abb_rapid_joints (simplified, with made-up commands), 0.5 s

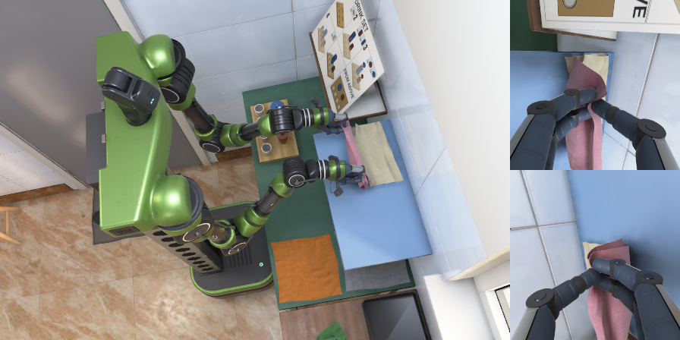R joints -22 3 129 -33 -53 -156, 602 -109 463, 71 -5 -70, -70 5 -71, 0, tips 0 -3 141, 12 6 144, -12 7 144. L joints -23 2 130 -27 -51 -160, 596 84 464, 71 -2 -70, 70 -3 71, 0, tips 0 4 141, 12 -6 144, -12 -7 145. Torso joints 758. Base. Camera 350 -612 1825, -6 40 -91, 98 -16 -13
T_ROB_R: MoveAbsJ [-22.0,3.1,129.3,-33.3,-52.6,-155.8], v10, fine, tool0;
T_ROB_R: g_MoveTo 0.0;
T_ROB_R: Set_thumb [0.0,-2.9,140.9];
T_ROB_R: Set_index [11.5,6.0,144.0];
T_ROB_R: Set_middle [-11.5,6.7,144.3];
T_ROB_L: MoveAbsJ [-22.9,2.4,130.2,-27.2,-50.9,-160.4], v10, fine, tool0;
T_ROB_L: g_MoveTo 0.0;
T_ROB_L: Set_thumb [0.0,4.1,140.7];
T_ROB_L: Set_index [11.5,-6.1,144.1];
T_ROB_L: Set_middle [-11.5,-6.7,144.5];
Set_torso [758.4];
Set_base [0.0,0.0,0.0];

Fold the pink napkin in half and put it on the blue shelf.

T_ROB_R: MoveAbsJ [-23.3,-2.8,128.1,-39.4,-46.1,-148.8], v80, fine, tool0;
T_ROB_R: Set_thumb [0.0,11.5,132.7];
T_ROB_R: Set_index [11.5,-7.9,136.9];
T_ROB_R: Set_middle [-11.5,-7.7,137.3];
T_ROB_L: MoveAbsJ [-24.6,-3.7,130.2,-32.1,-45.7,-154.7], v80, fine, tool0;
T_ROB_L: Set_thumb [0.0,-10.4,132.6];
T_ROB_L: Set_index [11.5,7.4,137.4];
T_ROB_L: Set_middle [-11.5,8.3,137.2];
Set_base [0.1,0.0,0.0];
